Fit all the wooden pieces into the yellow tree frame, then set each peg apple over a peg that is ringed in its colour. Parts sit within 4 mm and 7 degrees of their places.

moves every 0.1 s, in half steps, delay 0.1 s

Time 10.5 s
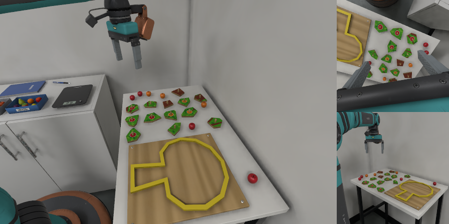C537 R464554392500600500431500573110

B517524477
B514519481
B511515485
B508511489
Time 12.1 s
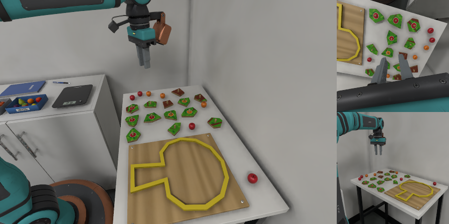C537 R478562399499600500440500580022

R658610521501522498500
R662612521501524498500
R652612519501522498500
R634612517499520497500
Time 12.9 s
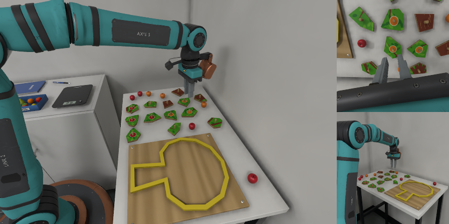C537 R519598404499600500458500591022

R503582499
R500554500
R498526499
hold
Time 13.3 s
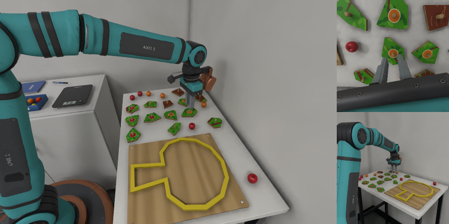C537 R520611405500600500458500591022

R498502499
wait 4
R498496499
hold
hold
R497498501
R497504501
R497508501
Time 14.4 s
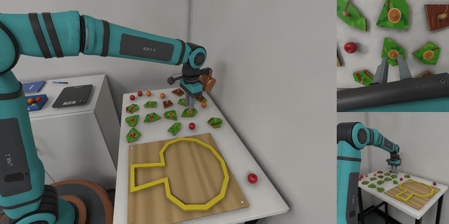C537 R520612404500600500458500591022

R498512499
R498512499
R498514499
R498514499
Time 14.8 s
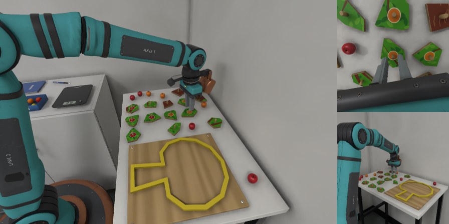C537 R520614405500600500458500591022

R498514499
R498514499
R498514499
R498514499
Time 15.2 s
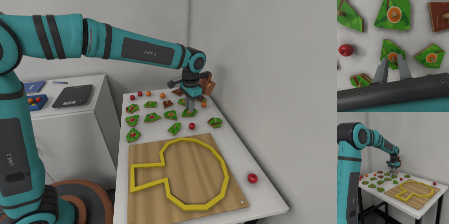C537 R520616405500600500458500591022

R498512499
R498512499
R498512499
R498514499
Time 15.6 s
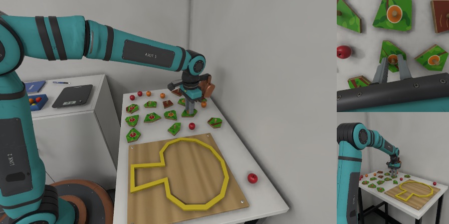C537 R520619405500600500458500591022

R498498499
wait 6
R498496499
R498496499500500500478
hold
hold
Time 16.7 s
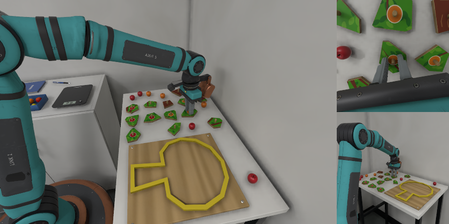C537 R520619404500600500458500591022

hold
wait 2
R498488499
R499476497
R496454485500494500500
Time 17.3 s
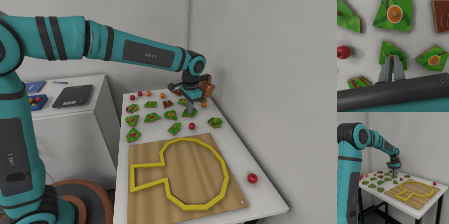C537 R520619404500600500458500591006

R494438466500486500500
R487440430500470500500
R481454395500454500500
R475474361500440500500
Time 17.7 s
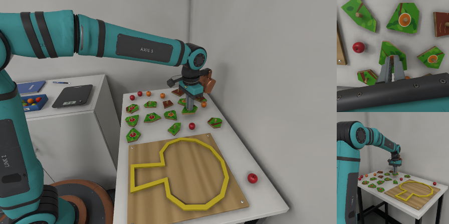C537 R519610398500600500449500586006

R473486341500432500500
R471494331500428500500
R470496327497426500500
R469498328497426500500
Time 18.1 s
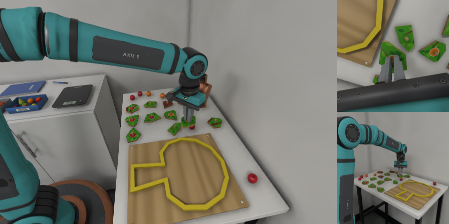C537 R515608373500600501421499562006

R468498327497426500500
R470498327498426501500
R469498326498426501500
R469498327498426501500
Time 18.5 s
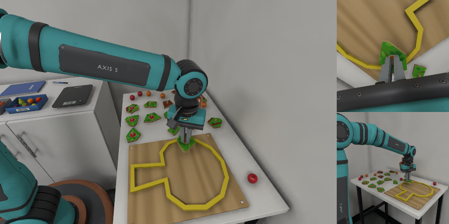C537 R511608345500600501403500525006

R470498331498428500500
R472502350498436500500
R477506374498446500500
R484518414498462500500
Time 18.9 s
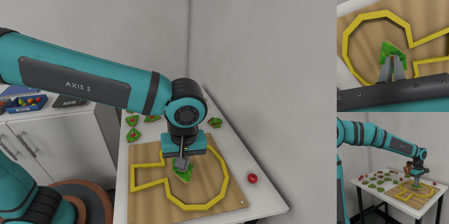C537 R506609319500600501401500486006

R489528447498478500500
R493528476498490500500
R496522491498496499500
hold
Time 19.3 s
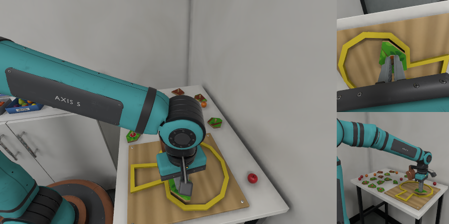C537 R505613310500600500404500473006

R498504499
hold
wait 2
R500498500
R502500501
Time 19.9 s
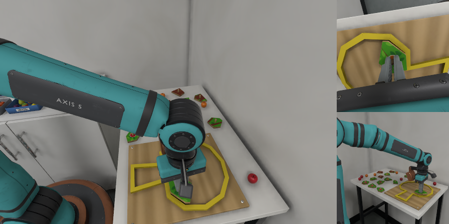C537 R505614310500600500404500473006

R501504502
R499506502
R498508501
R496508499
